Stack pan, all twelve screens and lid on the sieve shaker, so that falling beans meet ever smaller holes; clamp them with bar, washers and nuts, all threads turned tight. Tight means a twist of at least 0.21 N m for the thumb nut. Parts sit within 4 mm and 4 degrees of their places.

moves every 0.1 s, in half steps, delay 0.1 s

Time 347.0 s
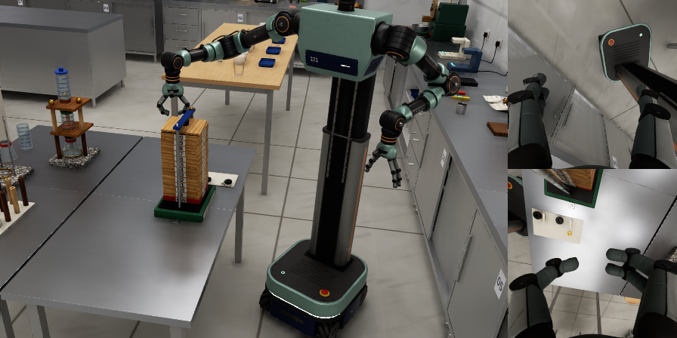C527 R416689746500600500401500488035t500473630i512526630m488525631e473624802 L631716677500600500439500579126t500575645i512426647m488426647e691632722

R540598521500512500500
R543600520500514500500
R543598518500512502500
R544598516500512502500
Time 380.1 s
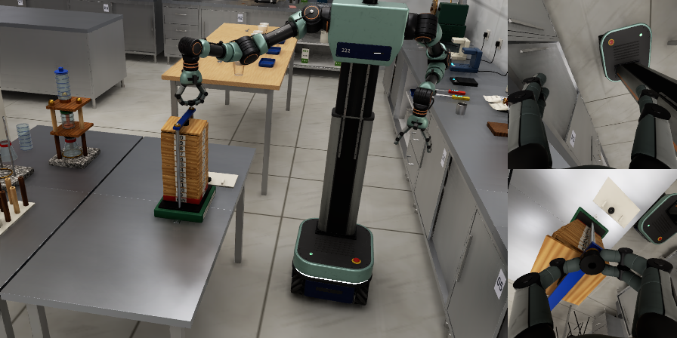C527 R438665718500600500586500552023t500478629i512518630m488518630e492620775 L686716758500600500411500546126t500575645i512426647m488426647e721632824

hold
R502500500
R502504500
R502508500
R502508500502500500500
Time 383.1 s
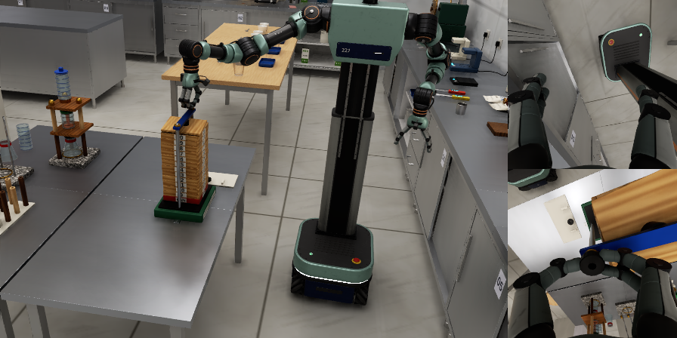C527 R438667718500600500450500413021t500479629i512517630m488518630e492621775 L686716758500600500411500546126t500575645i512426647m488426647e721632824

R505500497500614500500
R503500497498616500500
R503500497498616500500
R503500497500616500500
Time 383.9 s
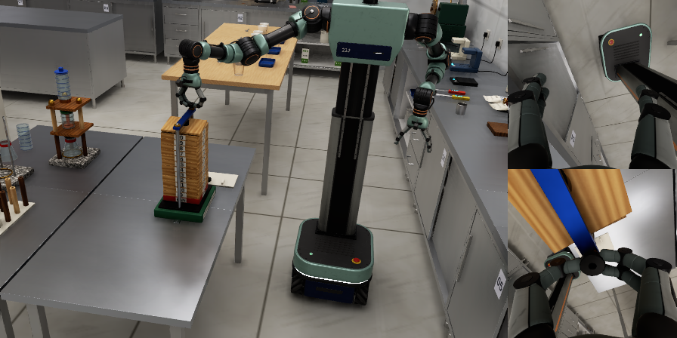C527 R438667718500600500421500561021t500479628i512517630m488518630e492621774 L686716758500600500411500546126t500575645i512426647m488426647e721632824

R500500498500616500500
R500502498500616500500
R500502498500614500500
R502500498500614500500
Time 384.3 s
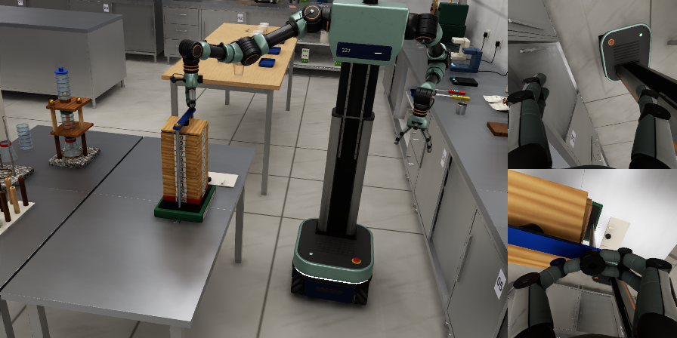C527 R438667718500600500492500600021t500479628i512517630m488518630e492621774 L686716758500600500411500546126t500575645i512426647m488426647e721632824

R502500498500582500500
R500502500500538500500
hold
hold
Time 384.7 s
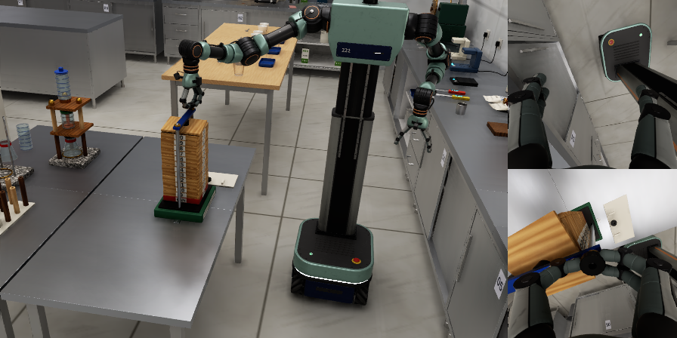C527 R438667718500600500548500588021t500479628i512517630m488518630e492621774 L686716758500600500411500546126t500575645i512426647m488426647e721632824

Rt500509496m500493497
Rt500504499i500496499m500497499
Rt500499500i500500501m500500501
R502500500498490500500t500498500i500502500m500501500
R502502498498452500500t500497500i500503500m500503500
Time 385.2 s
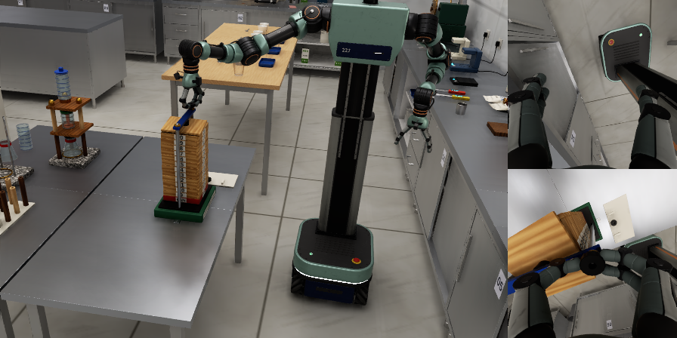C527 R438667718500600500548500588023t500478629i512518630m488519630e492621774 L686716758500600500411500546126t500575645i512426647m488426647e721632824

R502502498500410500500t500496500i500504500m500504500
R502500500500388500500t500495501i500507500m500506500
R504496501500382500500t500497500i500507500
R504496501500384500500t500499500i500505500m500503500
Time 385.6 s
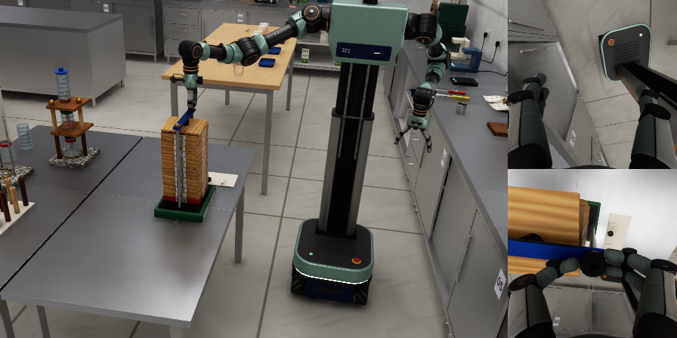C527 R438667717500600500486500599033t500473629i512523630m488523630e492621774 L686716757500600500411500546126t500575645i512426647m488426647e721632824

R503496503500384500500i500501500
R503496503500384500500
R502496502500386500500
R502498500500384500500
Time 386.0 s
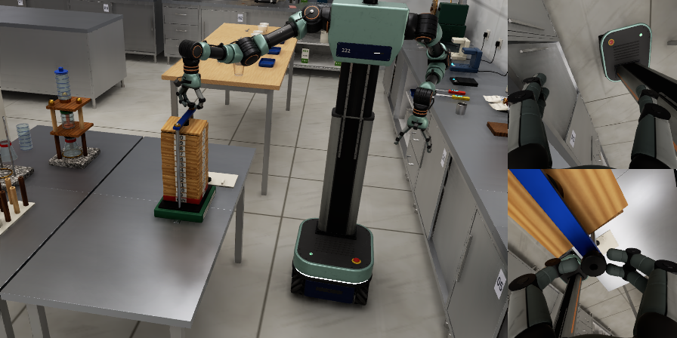C527 R439667717500600500417500556036t500473629i512526630m488525630e492621774 L686716758500600500411500546126t500575645i512426647m488426647e721632824

R502498500498382500500
R504498501498382500500
R503496503500384500500
R502496502500386502500
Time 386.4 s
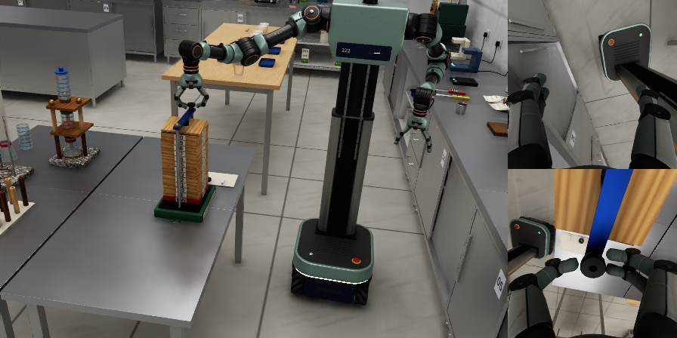C527 R439667717500600500403500474036t500473629i512526630m488525630e492621775 L686716758500600500411500546126t500575645i512426647m488426647e721632824

R502498502500386500500
R502498502500386500500
R502498500500386500500
R502496502500384500500
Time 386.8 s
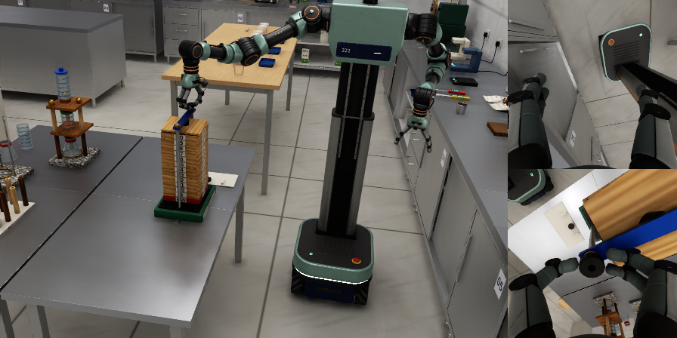C527 R438667717500600500454500411036t500473629i512526630m488525630e492621774 L686716758500600500411500546126t500575645i512426647m488426647e721632824

R503496503500386500500
R503496503500384500500
R504498501500384500500
R502498500500384500500
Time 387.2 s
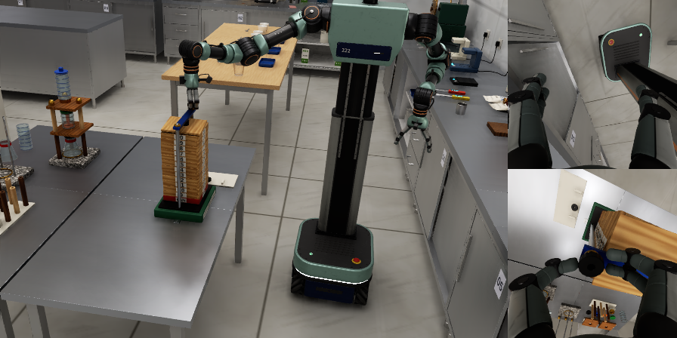C527 R438667717500600500535500406036t500473629i512526630m488525630e492621775 L686716758500600500411500546126t500575645i512426647m488426647e721632824

R502498500500384500500
R502498502500384500500
R503498503500386500500
R502496502500382500500
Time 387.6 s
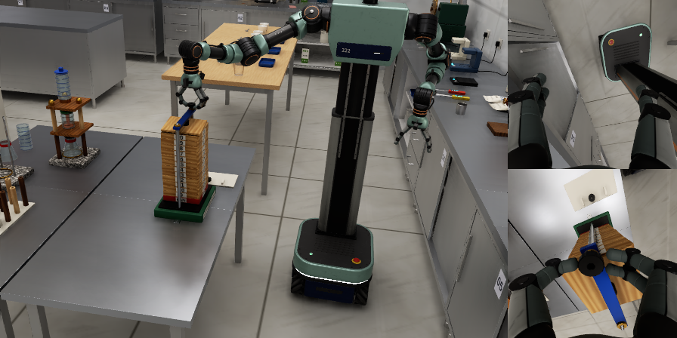C527 R438667717500600500593500464036t500473629i512526630m488525630e492621774 L686716757500600500411500546126t500575645i512426647m488426647e721632824

R502496500500382500500
R504496501500382500500
R504498501500392500500
R502498502500432500500
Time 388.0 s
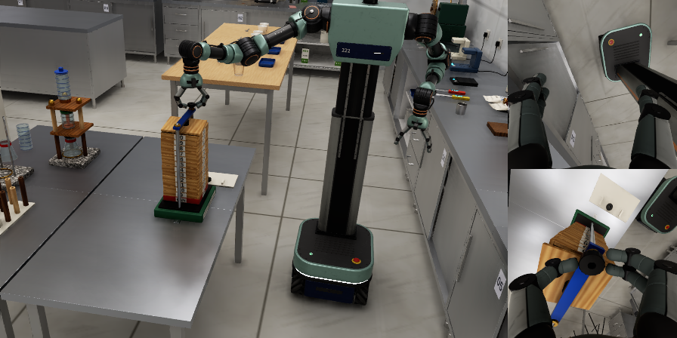C527 R439667717500600500589500546036t500473629i512526630m488525630e492621774 L686716758500600500411500546126t500575645i512426647m488426647e721632824

hold
R502496502498496502500
hold
R503496503500500500500
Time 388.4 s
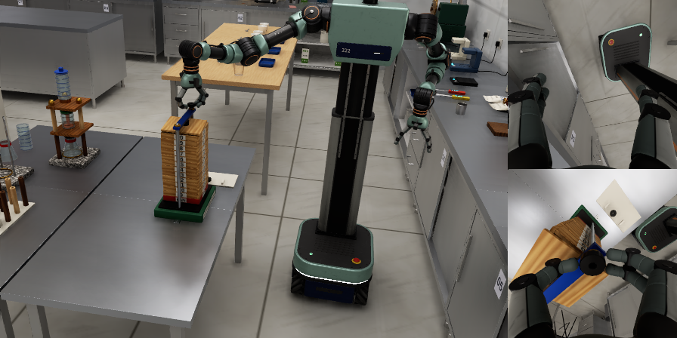C527 R438667717500600500578500563036t500473629i512526630m488525630e492621775 L686716757500600500411500546126t500575645i512426647m488426647e721632824

hold
R502498500
hold
hold
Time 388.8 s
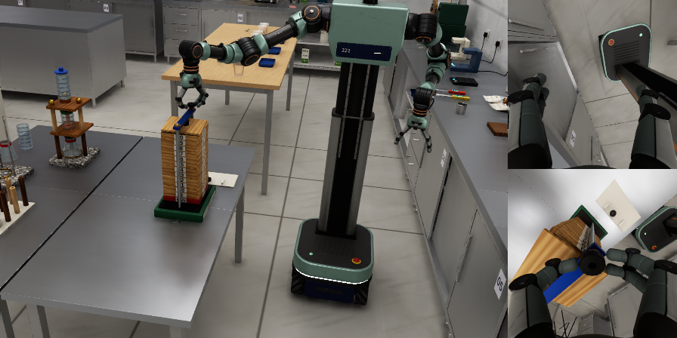C527 R438667717500600500578500563036t500473629i512526630m488525630e492621775 L686716758500600500411500546126t500575645i512426647m488426647e721632824

Rt500505500i500496500m500496500
Ri500495500
Rt500505500m500495500
R503496503500502500500i500495500m500495500
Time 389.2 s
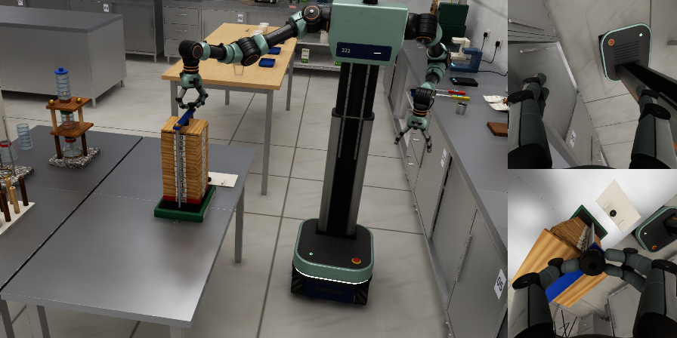C527 R438667717500600500578500563029t500477629i512522630m488522630e492621774 L686716758500600500411500546126t500575645i512426647m488426647e721632824

Rt500497500i500495500m500495500
R503498503500510500500t500497500i500495500m500495500
R502498502500548500500i500501500m500495500
R502498500500588502500m500498500
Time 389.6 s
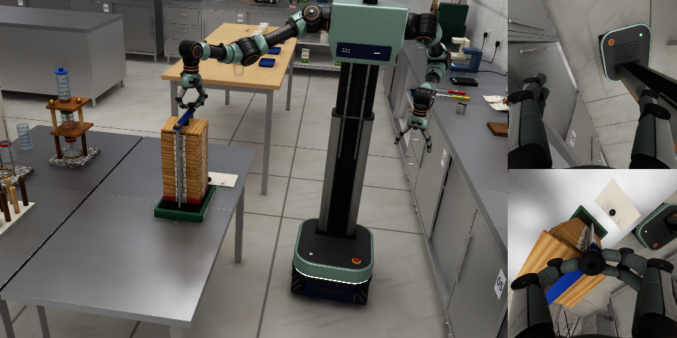C527 R439667717500600500582500557026t500475629i512518631m488517630e492621775 L686716758500600500411500546126t500575645i512426647m488426647e721632824

R502498500500608502500t500505499i500497499m500498499
R502498500500616500500t500510497i500493497m500495497
R500498502498618500500t500512495i500490496m500492496
R502498502498616500500
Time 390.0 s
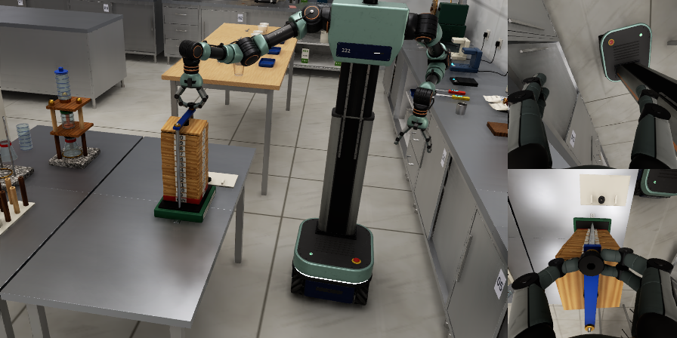C527 R438667717500600500598500482023t500477629i512518630m488516630e492621775 L686716757500600500411500546126t500575645i512426647m488426647e721632824

R503496503500616500500t500510496i500490497m500492497
R504496501500618500500
R504498501500618500500
R504498501500616500500i500491496
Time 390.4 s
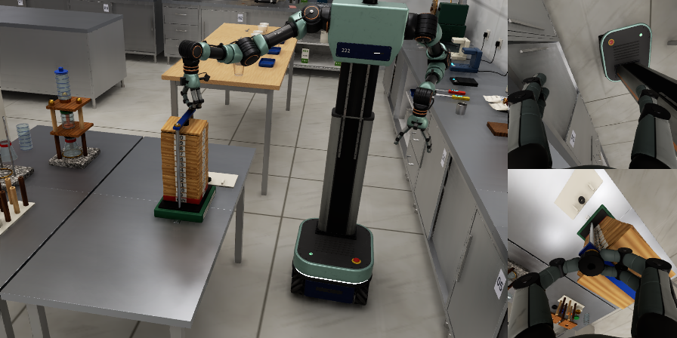C527 R438667717500600500552500415021t500478629i512517631m488515630e492621775 L686716757500600500411500546126t500575645i512426647m488426647e721632824

R506498501500616500500
R506498501500616500500
R506498501500616500500
R506498501500616500500
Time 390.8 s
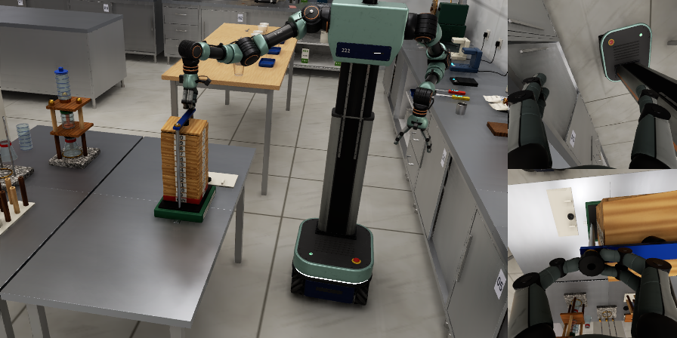C527 R438667718500600500471500404021t500478629i512517631m488515630e492621775 L686716758500600500411500546126t500575645i512426647m488426647e721632824

R506498499500616500500
R506498499500614500500
R506498499500614502500
R506498499500616502500
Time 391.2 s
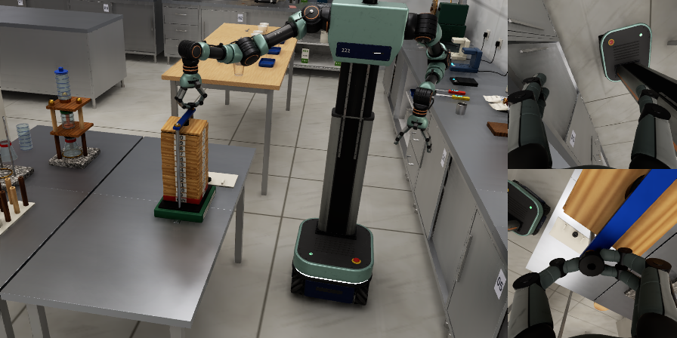C527 R438667718500600500410500457021t500478629i512517631m488515630e492621774 L686716758500600500411500546126t500575645i512426647m488426647e721632824

R506498499498616500500
R507498497498616500500
R505498497500616500500
R505498497500614500500
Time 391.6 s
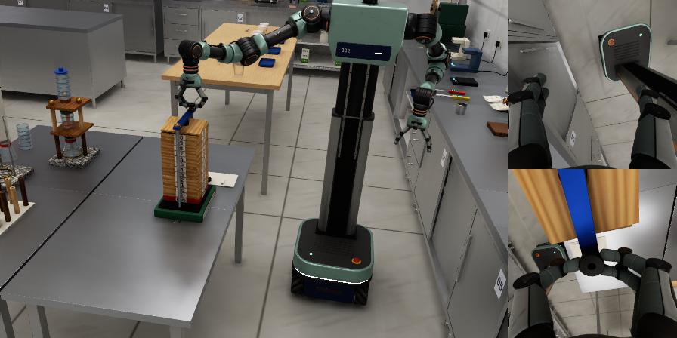C527 R438667718500600500408500539021t500478629i512517631m488515630e492621775 L686716758500600500411500546126t500575645i512426647m488426647e721632824

R505498497500616500500
R505498497500616500500
R503498497500618500500
R503498497500614500500
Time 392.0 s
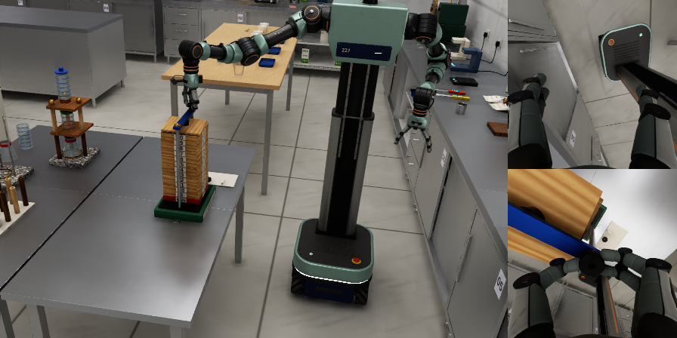C527 R438667718500600500468500595021t500478629i512517631m488515630e492621775 L686716758500600500411500546126t500575645i512426647m488426647e721632824

R503498497500614502500
R502498498500610502500
R502498498500568500500
R502498498500528500500
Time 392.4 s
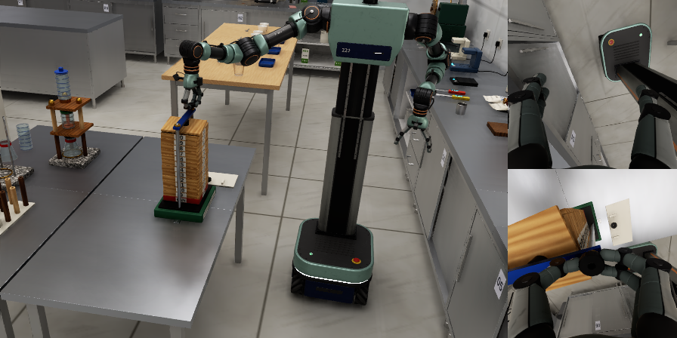C527 R439668718500600500544500590021t500478629i512517631m488515630e492621775 L686716758500600500411500546126t500575645i512426647m488426647e721632824

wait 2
R502498498500498500500t500507497i500493497m500495498
Rt500503499i500497499m500498499
R502498498500498500500t500499500i500501500m500501500
R502498498500490500500t500498500i500502500m500502500
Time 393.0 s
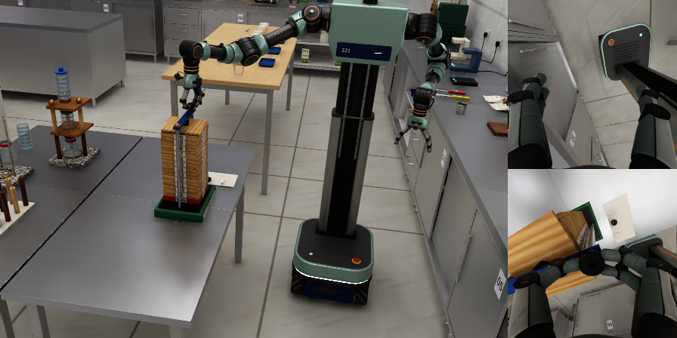C527 R439667718500600500549500587022t500478629i512518631m488516631e492621775 L686716758500600500411500546126t500575645i512426647m488426647e721632824

R502498500500452500500t500496500i500503500m500503500
R502498500500410500500t500496500i500503500m500504500
R500498502500388500500t500495500i500506500m500509500
R500498502500386500500t500498500i500505499m500509499
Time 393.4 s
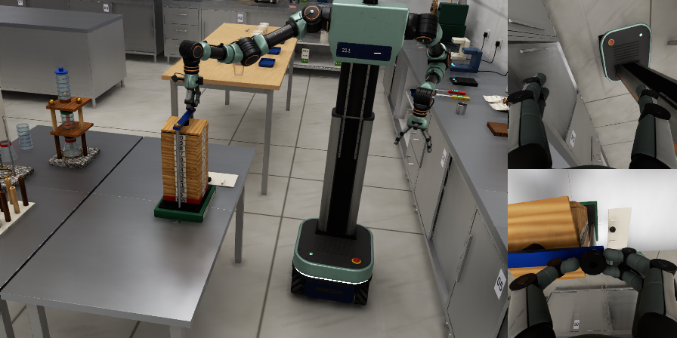C527 R439667717500600500507500600030t500474629i512522631m488520631e492621775 L686716758500600500411500546126t500575645i512426647m488426647e721632824

R502498502500382500500i500503499m500505500
R502498502500384500500t500501500m500501500
R502498502500382500500
R504496501500384500500
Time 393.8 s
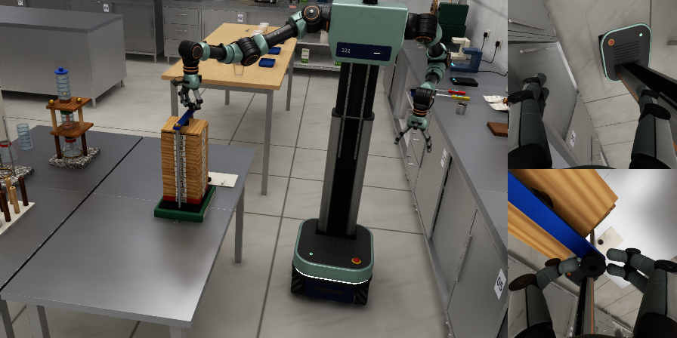C527 R438668717500600500430500571036t500473629i512526630m488526630e492621774 L686716758500600500411500546126t500575645i512426647m488426647e721632824

R504496501500384502500
R502496502500384500500
R502498502500386500500
R502498502500382500500
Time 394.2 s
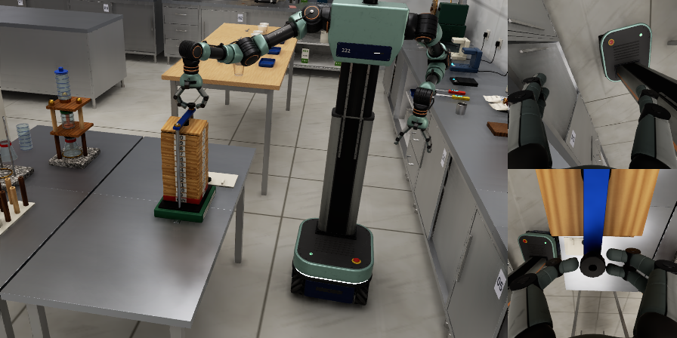C527 R438668717500600500400500496035t500473629i512526630m488526630e492621775 L686716758500600500411500546126t500575645i512426647m488426647e721632824

R503498503500382500500
R503496503500384500500
R502496500500384500500
R502496502500384500500
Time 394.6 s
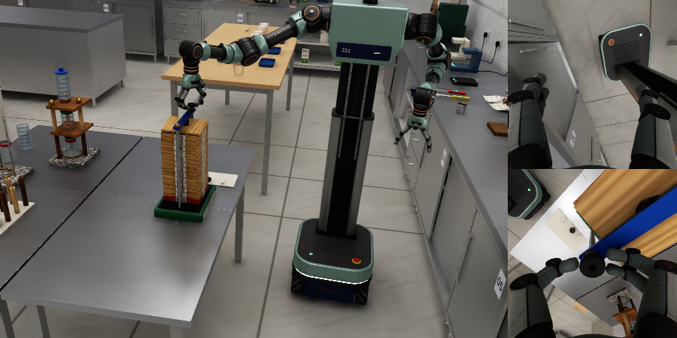C527 R438668717500600500437500422035t500473629i512526630m488526630e492621775 L686716758500600500411500546126t500575645i512426647m488426647e721632824

R502498502500384500500
R502498502500384500500
R502498500500384500500
R504496501500382500500
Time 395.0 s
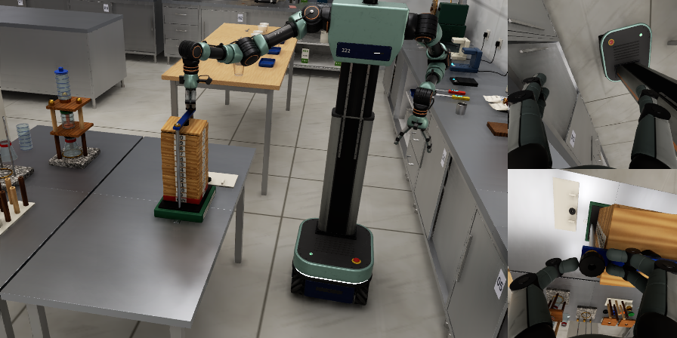C527 R438668718500600500516500401035t500473629i512526630m488526630e492621775 L686716758500600500411500546126t500575645i512426647m488426647e721632824

R504496501500382500500
R502498502500384500500
R502498502500384500500
R504496501500384500500
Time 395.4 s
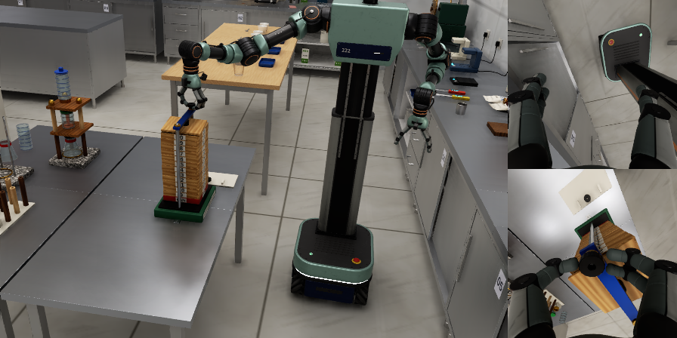C527 R438668718500600500585500447035t500473629i512526630m488526630e492621775 L686716758500600500411500546126t500575645i512426647m488426647e721632824

R504496501500382502500
R502498500500384502500
R502498502500386500500
R502496502500392500500
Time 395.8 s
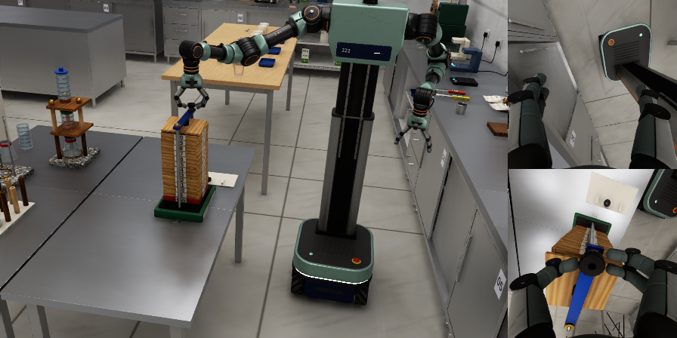C527 R438668717500600500596500528035t500473629i512526630m488526630e492621775 L686716758500600500411500546126t500575645i512426647m488426647e721632824

R503496503500430500500
R502498502500472500500
R502498502
hold
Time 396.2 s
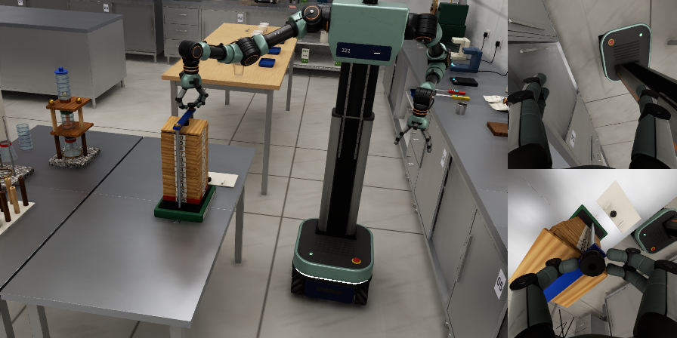C527 R438668718500600500576500565035t500473629i512526630m488526630e492621775 L686716758500600500411500546126t500575645i512426647m488426647e721632824

Rt500504500i500496500m500496500
Rt500505500i500495500m500495500
Rm500495500
R504496501500502500500t500498500i500495500m500495500
Ri500495500m500495500
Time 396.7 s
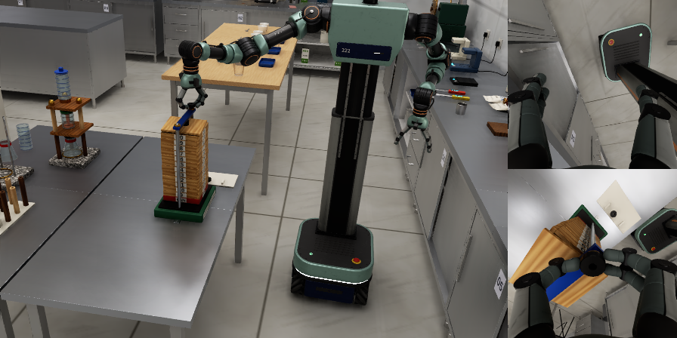C527 R438668717500600500576500565027t500477630i512521630m488521630e492621775 L686716757500600500411500546126t500575645i512426647m488426647e721632824

R503498503i500495500m500495500
R502498502500508502500i500501500m500495500
R502498500500548502500t500503499i500499499m500499499
R500498500500590500500t500508498i500496498m500497498
